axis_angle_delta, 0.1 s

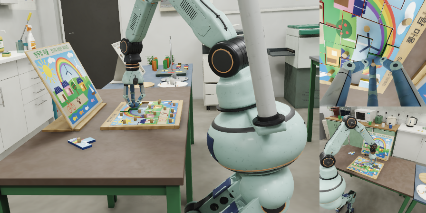R 353 -276 38, 2 1 -100, 97 -23 2, 7, tips 0 -11 146, 11 6 147, -9 5 146. Base. Camera 96 1158 402, 10 -96 -26, -99 -9 -6

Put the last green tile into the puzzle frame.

position: 0.1 0.1 -0.5; rotation: 0.00 0.00 1.00 0.5; gripper: 0.0; thumb: 0.0 1.0 -0.5; index: -1.5 -1.1 -1.0; middle: 1.4 -0.6 -0.8
base: 0.0 0.0 0.0
